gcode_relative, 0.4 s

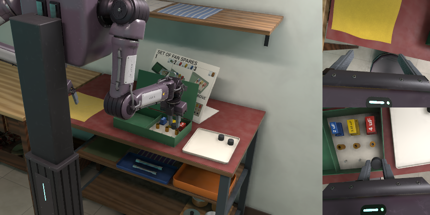R 396 -230 880, 18 1 -98, 2 -100 0, 27. L 244 287 917, 35 8 -93, 22 -98 0, 110. Base. Camera -855 -900 1702, 76 45 -46, 52 -85 3

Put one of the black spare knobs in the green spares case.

T1 G91 G1 X-2.8 Y7.4 Z-11.1 A-0.1 B0.0 C0.1 S0.0
T2 G91 G1 X0.4 Y-0.2 Z-0.1
